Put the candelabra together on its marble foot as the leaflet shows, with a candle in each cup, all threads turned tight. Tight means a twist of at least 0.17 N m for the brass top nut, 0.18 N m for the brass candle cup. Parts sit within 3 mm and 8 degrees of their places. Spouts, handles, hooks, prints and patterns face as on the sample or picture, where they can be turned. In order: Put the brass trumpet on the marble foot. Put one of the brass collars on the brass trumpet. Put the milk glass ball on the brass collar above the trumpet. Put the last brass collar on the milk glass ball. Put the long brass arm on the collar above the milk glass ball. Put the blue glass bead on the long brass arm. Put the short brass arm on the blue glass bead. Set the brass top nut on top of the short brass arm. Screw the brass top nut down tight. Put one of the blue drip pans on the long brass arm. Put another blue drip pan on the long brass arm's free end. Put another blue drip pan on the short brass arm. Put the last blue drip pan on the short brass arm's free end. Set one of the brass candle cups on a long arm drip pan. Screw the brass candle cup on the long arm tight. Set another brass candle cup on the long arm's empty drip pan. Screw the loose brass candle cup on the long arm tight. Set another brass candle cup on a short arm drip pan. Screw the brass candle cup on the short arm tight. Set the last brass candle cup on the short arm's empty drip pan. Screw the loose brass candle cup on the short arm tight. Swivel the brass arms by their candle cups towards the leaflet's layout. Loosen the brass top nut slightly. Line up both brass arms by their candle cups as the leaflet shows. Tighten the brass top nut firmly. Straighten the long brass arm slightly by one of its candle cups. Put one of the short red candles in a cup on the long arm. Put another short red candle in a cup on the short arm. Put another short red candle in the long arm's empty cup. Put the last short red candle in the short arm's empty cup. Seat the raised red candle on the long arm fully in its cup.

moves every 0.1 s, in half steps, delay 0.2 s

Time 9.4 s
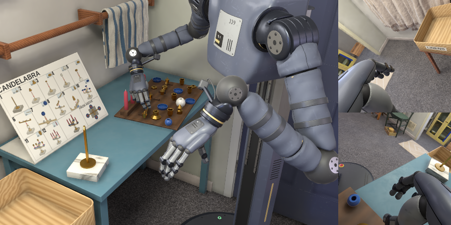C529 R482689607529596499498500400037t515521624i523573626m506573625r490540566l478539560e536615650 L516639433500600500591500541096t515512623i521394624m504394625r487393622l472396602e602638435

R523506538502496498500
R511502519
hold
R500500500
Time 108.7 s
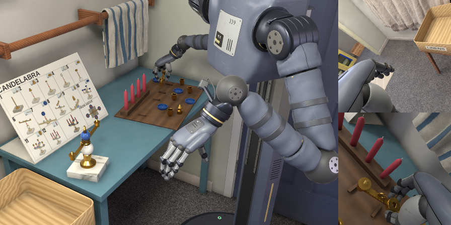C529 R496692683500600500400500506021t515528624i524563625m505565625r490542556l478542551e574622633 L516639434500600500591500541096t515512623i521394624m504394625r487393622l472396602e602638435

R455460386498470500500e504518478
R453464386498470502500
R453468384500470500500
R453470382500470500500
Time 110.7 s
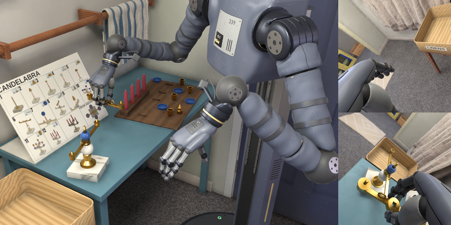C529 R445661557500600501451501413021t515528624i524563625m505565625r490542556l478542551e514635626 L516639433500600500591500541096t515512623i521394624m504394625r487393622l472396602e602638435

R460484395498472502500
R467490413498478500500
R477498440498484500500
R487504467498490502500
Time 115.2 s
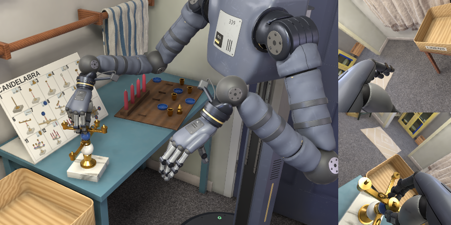C529 R432670523499600500478500402022t515528624i524564625m507565626r490543556l478542551e492637599 L516639433500600500591500541096t515512623i521394624m504394625r487393622l472396602e602638435

R500506500
R500502500
hold
hold
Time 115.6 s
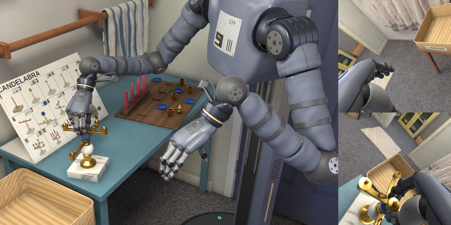C529 R432671523499600500478500402022t515528624i524564625m507565626r490543556l478542551e492637599 L516639433500600500591500541096t515512623i521394624m504394625r487393622l472396602e602638435

R502500500t501511497i499494498m499494497
R500498500t501500500i500499500m500499500
Rt500499500i500502500m500502500
Rt500498500i500503500m501503500
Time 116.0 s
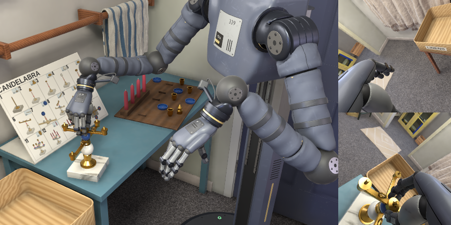C529 R432672523499600500478500402022t515528624i524564625m506565626r490543556l478542551e492637599 L516639433500600500591500541096t515512623i521394624m504394625r487393622l472396602e602638435

R502498500t500497500i500504500m500504500
Rt500495500i500506500m500506500r500499502l500499501
Rt500496500r500497503l501497503
Rr500498506l501498505
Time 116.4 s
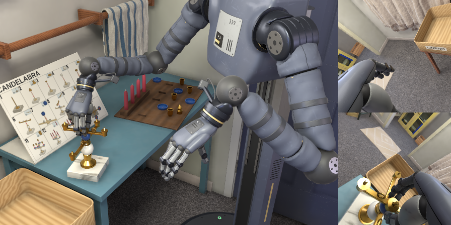C529 R432672523499600500478500402027t516525624i524567625m507568626r490543556l478542551e492637599 L516639433500600500591500541096t515512623i521394624m504394625r487393622l472396602e602638435

Rt499500500r500499504
Rr500500503l500500502
Rm500499500r500500502l500500502
Rr500500502
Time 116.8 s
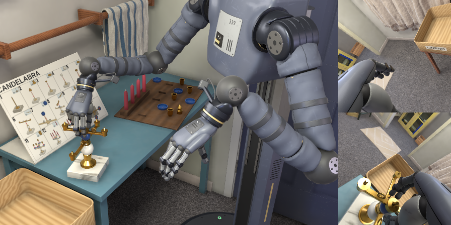C529 R432672523499600500478500402037t515521624i524572626m507573626r490540561l479539555e492637599 L516639433500600500591500541096t515512623i521394624m504394625r487393622l472396602e602638435

R500498500r500500502
Rr500500502l501500502
R500492500r500500502
R500480500l500500502
R500464500l500500501
R500448500
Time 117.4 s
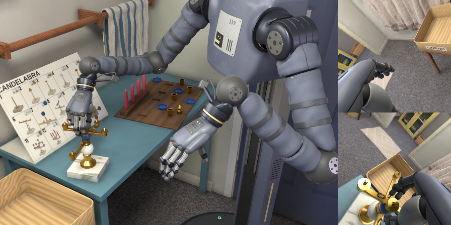C529 R432671523499600500478500402036t515521624i524572626m507572626r490540565l479539558e492637599 L516639433500600500591500541096t515512623i521394624m504394625r487393622l472396602e602638435

R503434510500498500500
R510424529500494500500e488484521
R522432558500488500500e499484544
R535456591500480500500e516482572
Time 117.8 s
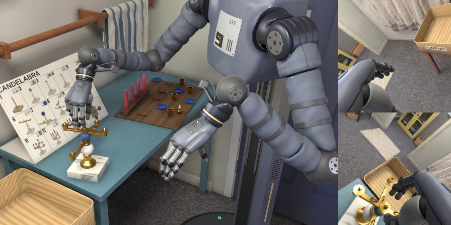C529 R432660524499600500479500402036t515521624i524572626m507572626r490540566l479539560e489635601 L516639433500600500591500541096t515512623i521394624m504394625r487393622l472396602e602638435

R541486614500476498500
R545514622500474498500
R546532624500474498500
R549540622500474498500e570480584
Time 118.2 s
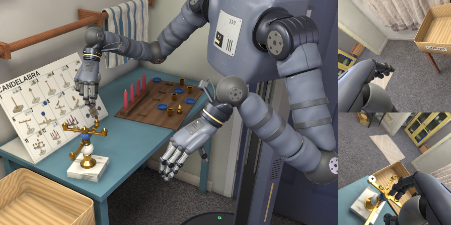C529 R439650542498600500492500400036t515521624i524572626m507572626r490540566l479539560e493631615 L516639433500600500591500541096t515512623i521394624m504394625r487393622l472396602e602638435

R553544618500474498500
R557548615502476498500
R563548611502480498500
R572548608500480498500e589480545
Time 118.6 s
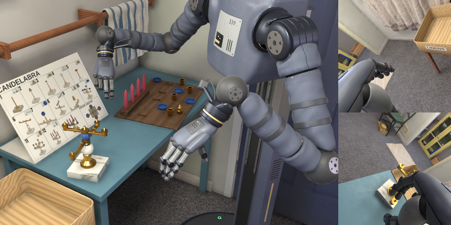C529 R450658568499600499511499401036t515521624i524572626m507572626r490540566l479539560e508626634 L516639433500600500591500541096t515512623i521394624m504394625r487393622l472396602e602638435

R578548602502482500500
R585550597502484500500
R591548593502486498500
R597548588502490498500
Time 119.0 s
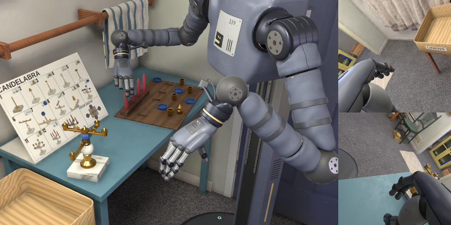C529 R465668592499600499526500403036t515521624i524572626m507572626r490540566l479539560e527622645 L516639433500600500591500541096t515512623i521394624m504394625r487393622l472396602e602638435

R602548582502492498500
R606548577500492498500
R607548573500492500500
R605548570502494500500e588486477
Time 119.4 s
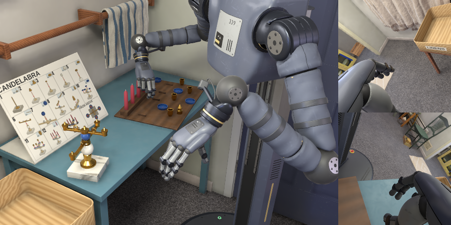C529 R483676609499600500533500406036t515521624i524572626m507572626r490540566l479539560e549617648 L516639433500600500591500541096t515512623i521394624m504394625r487393622l472396602e602638435

R597548566502494498500e575500466
R586548557e554498472
R563544541502496498500e533496485
R536536525e515500493
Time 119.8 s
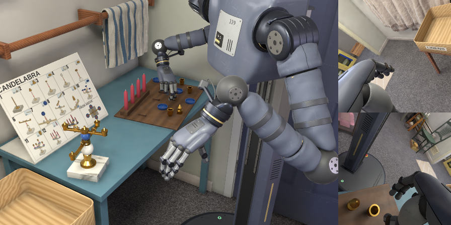C529 R509688626499600499539500408036t515521624i524572626m507572626r490540566l479539560e568614643 L516639433500600500591500541096t515512623i521394624m504394625r487393622l472396602e602638435

R517522511
R506508504
R500502500
hold
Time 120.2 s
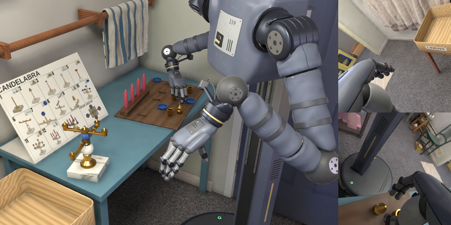C529 R518696633500600500540500409036t515521624i524572626m507572626r490540566l479539560e573613641 L516639433500600500591500541096t515512623i521394624m504394625r487393622l472396602e602638435

hold
R498510500t500501500i500499500m500499500
R498520500500498500500
R500528502
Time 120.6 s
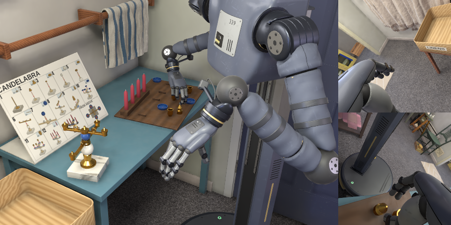C529 R519696633500600500540500409036t515521624i524572626m507572626r490540566l479539560e573614641 L516639433500600500591500541096t515512623i521394624m504394625r487393622l472396602e602638435

R500534502
R500534500
R500528498
R500520498
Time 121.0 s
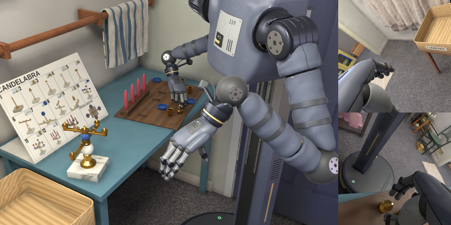C529 R518702633500600500541500409034t515522624i524571626m506571626r490540566l479539560e571616640 L516639433500600500591500541096t515512623i521394624m504394625r487393622l472396602e602638435

R500512500
R500506500
R500502500
hold
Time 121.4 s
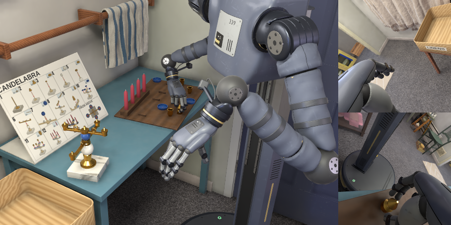C529 R518707633500600500541500409034t515522624i524571626m506571626r490540566l479539560e569619639 L516639433500600500591500541096t515512623i521394624m504394625r487393622l472396602e602638435

hold
Rt500504500i500495500m500494500 L491508507500506500500
R500500500498498500500 L481520515498516502500
R502500500t500504500i500494500m500494500 L466536525498526504500
R502500500500502500500t500504500i500494500m500494499 L453550538498538504500
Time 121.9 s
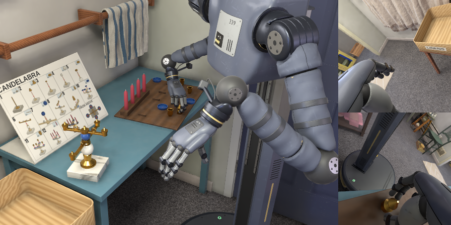C529 R518707633500600500541500409032t515523624i524570626m506570626r490540566l479539560e569619639 L515639434500600500592500539096t515512623i521394624m504394625r487393622l472396602e602638435

Rt500504500i500494500m500494500 L438564549496548504500
R500500500500502500500t500504500i500494500m500494500 L429572557496556506500
Rt500504500i500494500m500495500 L425576560497560508500
R498500502500498500500t500499500i500494500m500499499 L423578560497560510500
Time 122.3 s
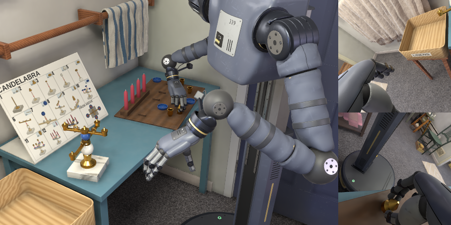C529 R519707633500600500541500409020t515528624i524563626m506563625r490540566l479539560e569619639 L507648440498600498598502518096t515512623i521394624m504394625r487393622l472396602e600639436

Rt500501500i500498500m500498499 L423580558497560510500
R500500500500498500500t501508498i499497498m500496498r500500499l500500499 L423580558499560510500e434506501
Rt501513497i499496498m499494498r500500497l501500497 L423578560501560510500e423506506
R500500500500502500500 L423578560501560510500e413504511
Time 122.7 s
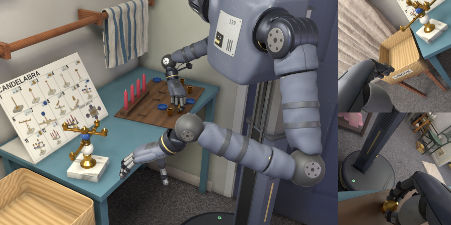C529 R519707633500600500541500409015t515528625i524557626m507559626r490540566l479539560e569619639 L490665453492600497596507473096t515512623i521394624m504394625r487393622l472396602e590640435

Ri499495498m499493497r500500497l501501497 L425574562501556508500e404504521
R500498500500502500500r500500497l501500497 L425570566503550508500
R500488500i498494498l500500498 L426564574504538506500
R500476498r500500497l500500498 L429558583502528504500
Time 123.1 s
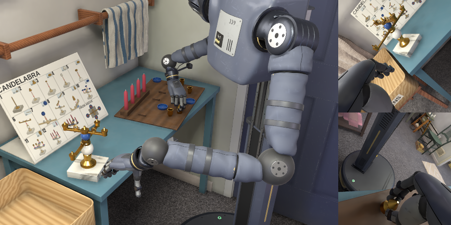C529 R519707633500600500541500409012t515531624i524558626m506559626r490540563l479539557e569619639 L473683467486599502574512434096t515512623i521394624m504394625r487393622l472396602e571641438

R496462496 L435550589500516504500
R489448487r500501497l500501498 L443544586
R471432464500502500500t501512497i499493498m500493497l500501498 L458542569
R455426438500504500500t501514496m500492497 L472538546
